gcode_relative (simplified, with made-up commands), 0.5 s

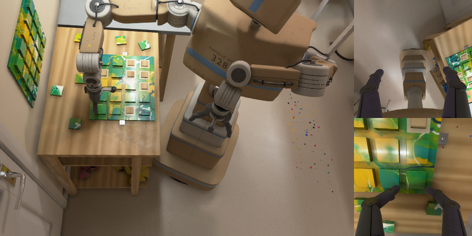R 339 -489 53, 1 -1 -100, 91 42 1, 54, tips 0 -37 146, 0 34 147. L 346 -3 296, 0 0 -100, 0 -100 0, 126, tips 0 75 146, 0 -74 147. Base. Camera 892 -62 1328, -45 -6 -89, -38 92 14

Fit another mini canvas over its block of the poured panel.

T1 G91 G1 X-2.0 Y-118.5 Z1.5 A-3.3 B-1.1 C-3.4 S53.1
T2 G91 G1 X0.3 Y-0.4 Z-0.1
